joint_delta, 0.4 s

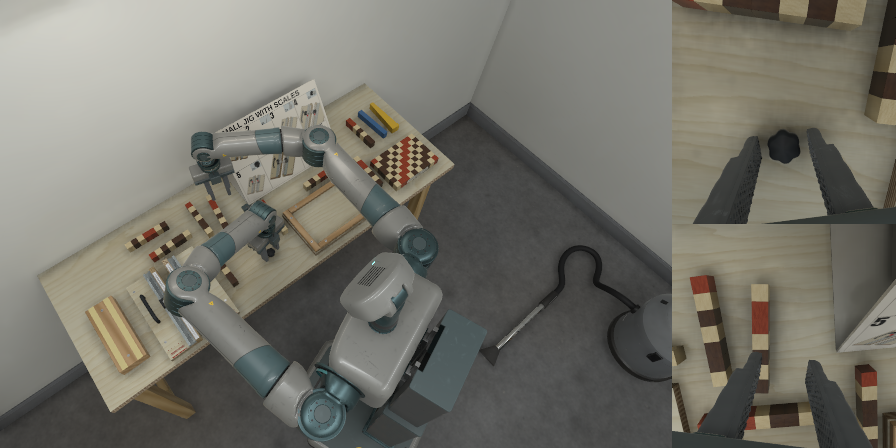R joints 93 25 -90 65 -89 92 75, 757 -197 127, 0 0 -100, -57 -82 0, 44. L joints 98 -4 -110 91 -82 69 87, 520 -140 25, 0 0 -100, -8 -100 0, 46. Torso joints 697. Base. Camera 10 328 1472, 23 -42 -88, -85 -52 2

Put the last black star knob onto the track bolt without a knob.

L500502499505495495504493 B500500500
